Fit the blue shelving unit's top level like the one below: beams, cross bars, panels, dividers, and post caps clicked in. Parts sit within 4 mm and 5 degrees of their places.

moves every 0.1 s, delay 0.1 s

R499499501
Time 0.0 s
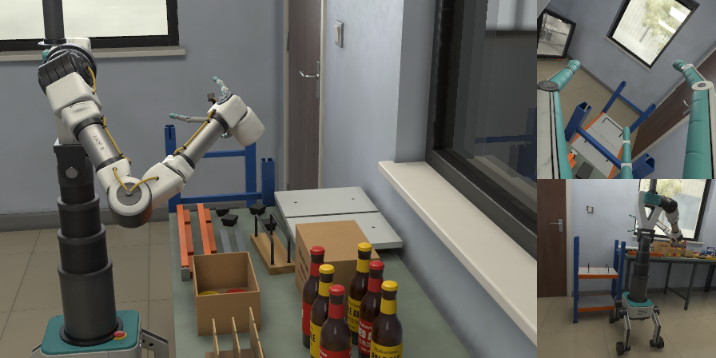C519 R457629765455507589589495545175t500404700i583548700m417548700e422653645

R499496501t500506500i495497500m505497500
R499490501t500512500i490494500m510494500
R498488501t500511500i490494500m510494500
R498491501t500511500i491495500m509495500
Rt500511500i490495500m510495500
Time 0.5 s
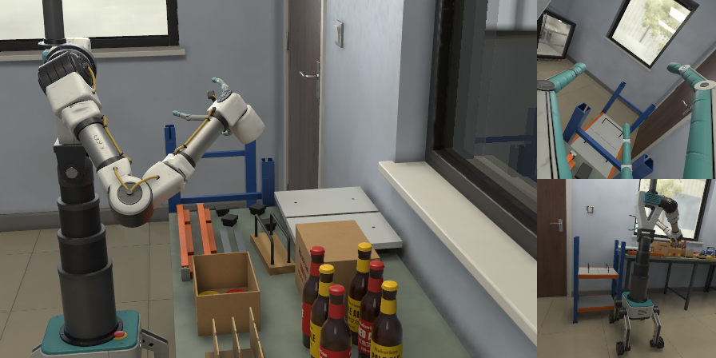C519 R457627765455507589589495545156t500416700i573542700m427542700e423652645

Rt500511500i491495500m509495500
Rt500511500i491495500m509495500
Rt500511500i491494500m509494500
Rt500511500i491494500m509494500
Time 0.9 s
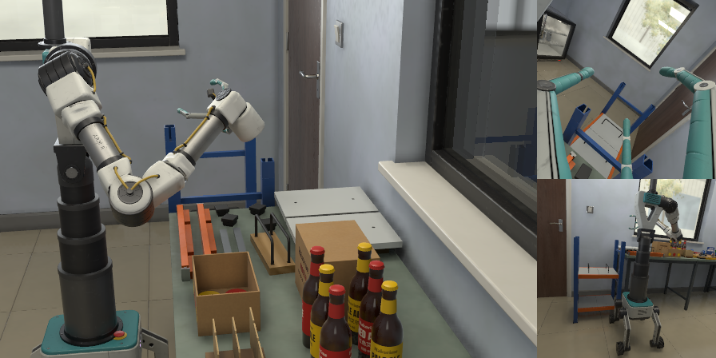C519 R457627765455507589589495545128t500430700i561536700m439536700e423652645

Rt500511500i490494500m510494500
R498498502t500511500i490495500m510495500
Rt500511500i490495500m510495500
Rt500512500i490494500m510494500
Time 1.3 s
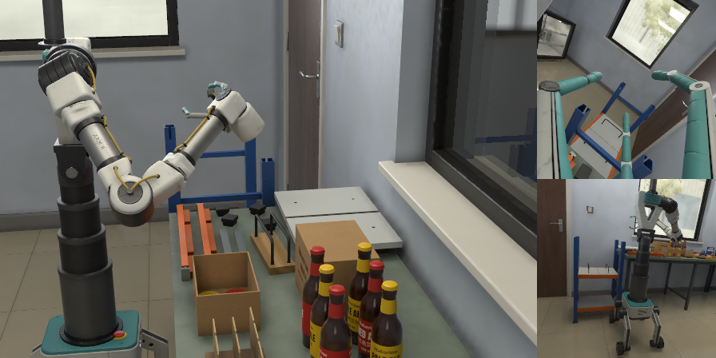C519 R457627765455507589589495545098t500446700i548528700m452528700e423652645

Rt500512500i490494500m510494500
Rt500512500i490494500m510494500
Rt500512500i489494500m511494500
Rt500506500i489494500m511494500
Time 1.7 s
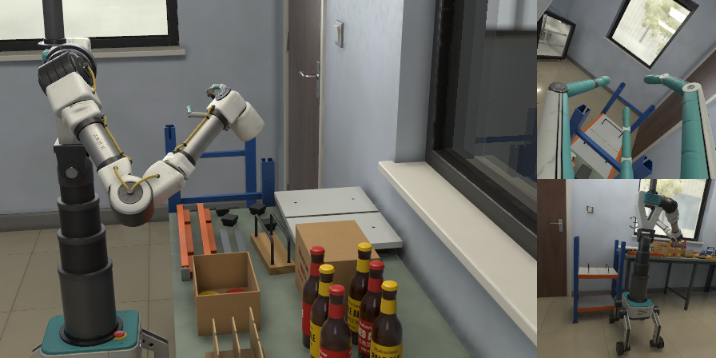C519 R457626765455507589589495545067t500462700i535520700m465520700e423652645

Rt500505500i495497500m505497500
Rt500503499i498499499m502499499 B499500500
Rt500510498i491495498m509495498 B491503499
Rt500501500i498499500m502499500 B478508499
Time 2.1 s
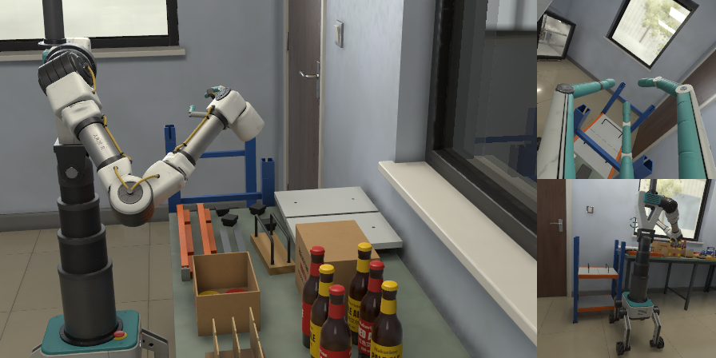C519 R457626765455507589589495545047t500471700i526515700m474515700e423652645

B463514498
B451519497
B444521496
Ri501500500m499500500 B443521496
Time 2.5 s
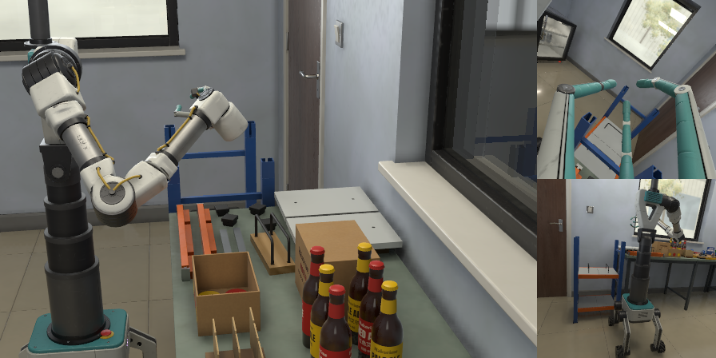C519 R443626767455507589589495545043t500472700i524514699m476514699e409652648

B447519497
B455516497
B467511498
B482506498
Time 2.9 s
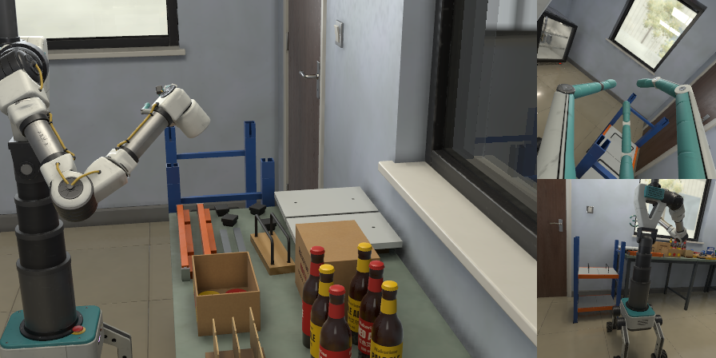C519 R420626773456507590590495544044t500472700i524514700m476514700e386652653

B494505499
B500510498
B500521496
B498534494
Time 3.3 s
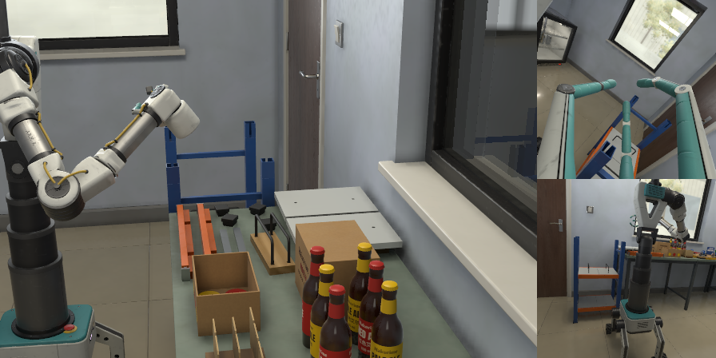C519 R416626773457507590590495543044t500472700i524514700m476514700e380652655

B496546493
B495554492
B495561490
B495565489
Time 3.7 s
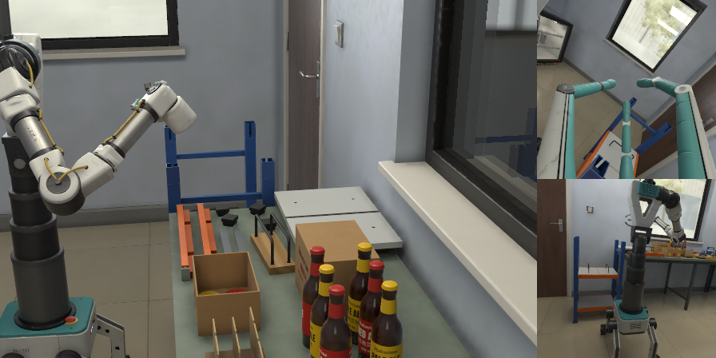C519 R413626789459507591591495542044t500472700i524514700m476514700e376652671

B494568488
B494569488
B494569488
B494568489
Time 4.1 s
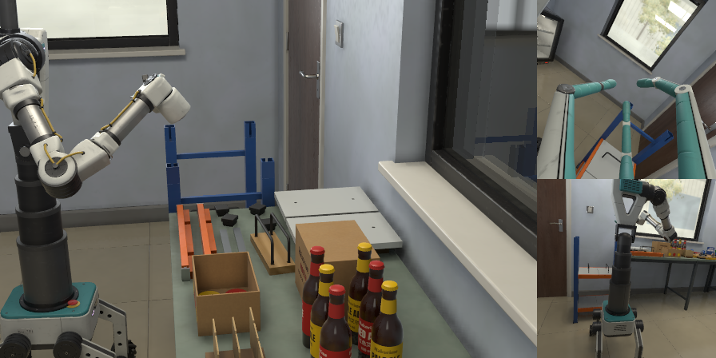C519 R409626814462507592592495539044t500472700i524514700m476514700e367652697

B494564489
B495559490
B496551491
B497543493
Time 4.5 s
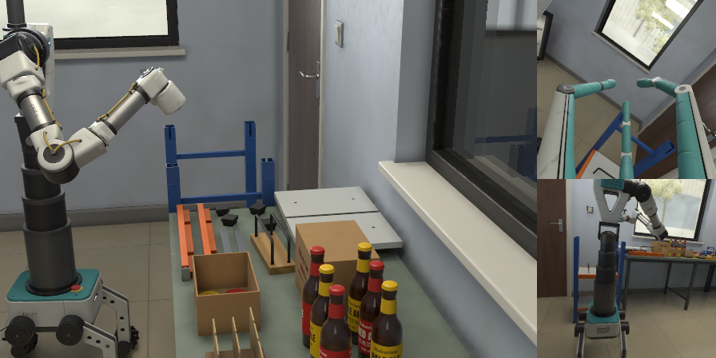C519 R405626838465508593593495536044t500472700i524514700m476514700e360652721

B497533495
B498522497
B499510498
hold
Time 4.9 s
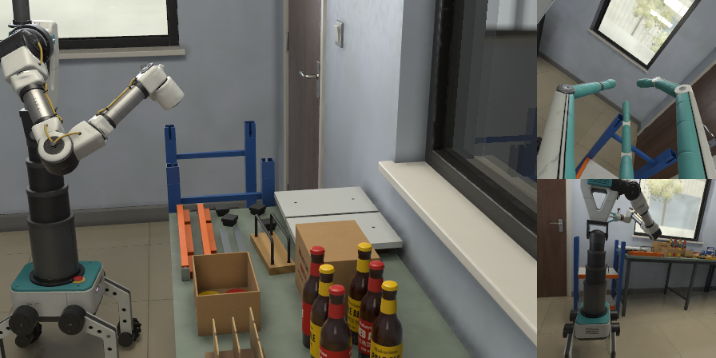C519 R404626851466508594594495534044t500472700i524514700m476514700e356652734

hold
hold
hold
hold
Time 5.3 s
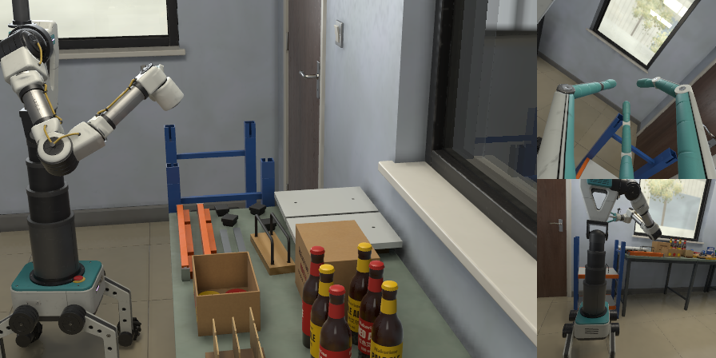C519 R404626849466507594594495534044t500472700i524514700m476514700e356652735

hold
hold
hold
hold
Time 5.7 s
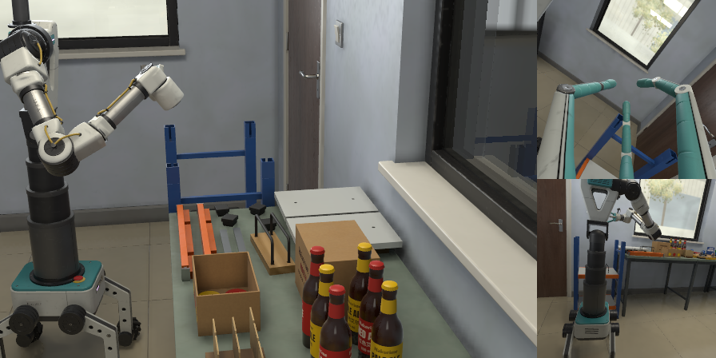C519 R404626850466507594594495534044t500472700i524514700m476514700e356652735

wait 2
R500501502499500500500
R501504502498501501500
R503509503496503502500
R506514504494505503500e497492491
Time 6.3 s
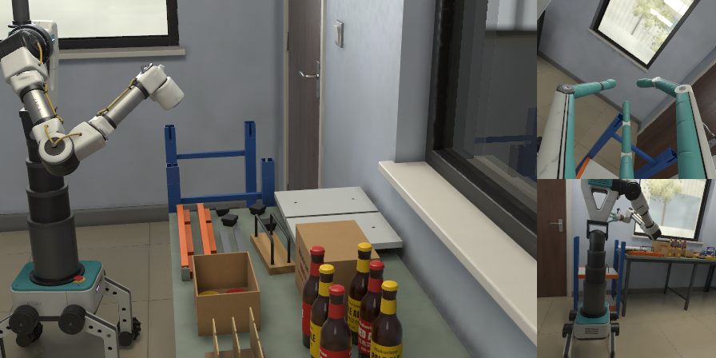C519 R404627851467508594594496534044t500472700i524514700m476514700e357652735

R508520504492506504500e498489488
R511526504490507505500e498485486
R513533503488509506500e497484484
R515538501487511506500e495482482
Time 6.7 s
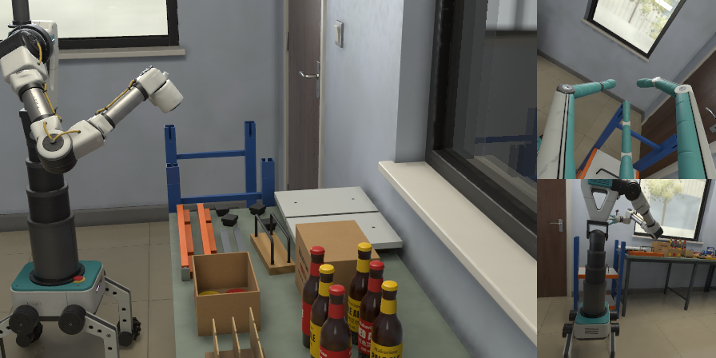C519 R408635852473515595596504527044t500472700i525514700m476514700e356649732

R516544497485513506500e494480480
R518548492484514506500e493477479
R519553486483516506500e491474477
R519557479483518506500e489471476
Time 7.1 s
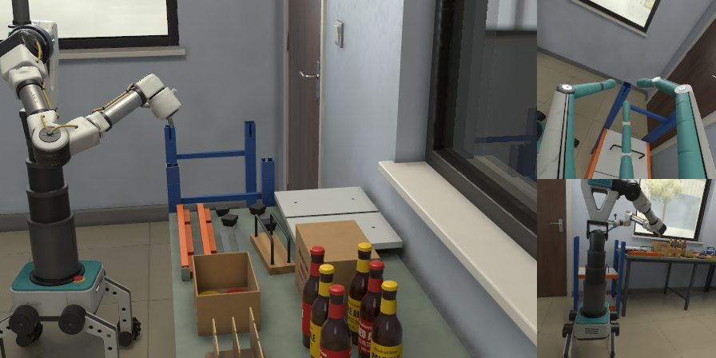C519 R415651850485529594598514512044t500472700i525514700m475514700e355643727

R518560472482519505500e487468475
R517561464482520504500e484466474
R517561454482521501500e482464475
R523557443482520493500e479462475
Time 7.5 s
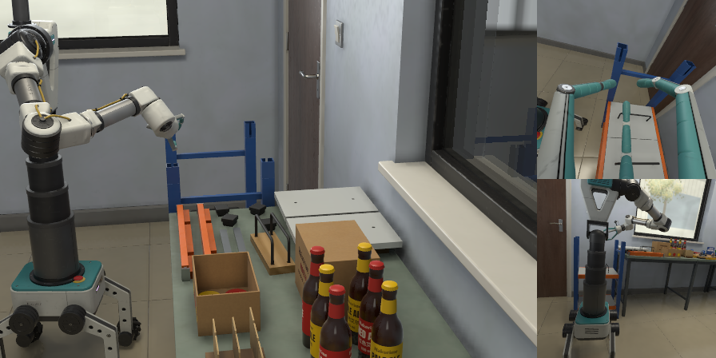C519 R423673840502547588597520487044t500472700i525514700m475514700e351633719

R536543434481514478500e481463478
R551521433478505461500e484467482
R563497436474495447500e489473487
R572479434469487438500m495505500e490475489
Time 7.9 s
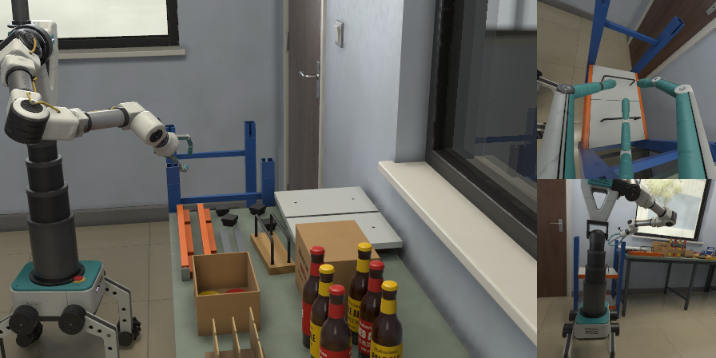C519 R436686821530561574595489471036t500472700i525514700m484507699e345621712

R570464436467478435500m494505500e492477491
R561450451463474433500m499501500e494480493
R550442458457473432500e493481493
R540441465454468433500
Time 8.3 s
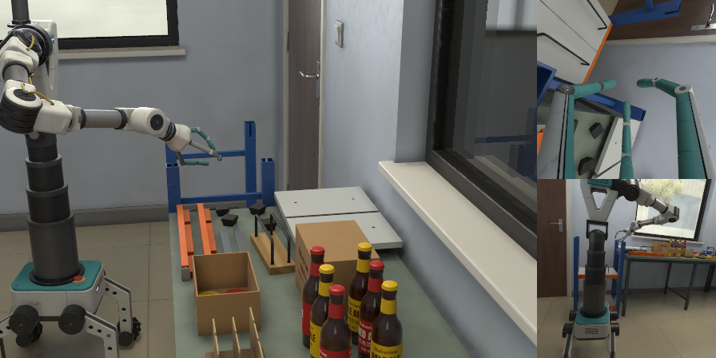C519 R461674797560555558562422509044t500472700i525514700m475514699e342614708

R528436477451468434500
R515436486448468435500
R504442493447468437500
R494452499445467439500
